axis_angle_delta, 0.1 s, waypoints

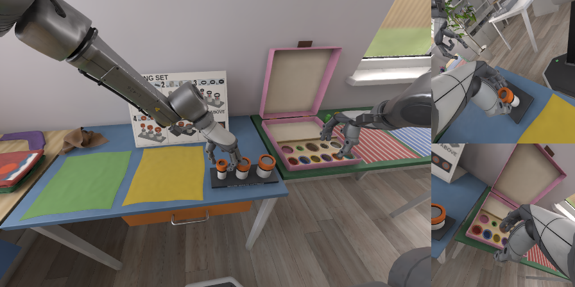R 444 -422 916, 0 0 -100, 99 -17 0, 60, tips 12 13 134, 26 89 135, 7 89 136, -11 44 71. L 479 -82 844, 0 0 -100, 47 88 0, 41, tips 14 -22 134, 26 -79 135, 7 -79 135, -11 -44 69. Base. Head -8 42. Camera 137 -15 1249, 73 -10 -67, -14 -99 0

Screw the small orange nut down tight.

right position: 0.0 0.0 0.0; rotation: 0.15 -0.17 0.97 0.7; gripper: 6.1; thumb: 0.0 0.0 0.1; index: 0.0 0.0 0.0; middle: 0.0 0.0 0.0; ring: 0.0 -0.1 0.0
left position: -0.1 0.0 0.0; rotation: 0.00 -0.01 1.00 26.6; gripper: 4.1; thumb: 0.0 -0.1 0.0; index: 0.1 0.0 0.0; middle: 0.0 0.0 0.0; ring: 0.0 0.0 0.1
base: 0.0 0.0 0.0
head: 0.1 -0.1
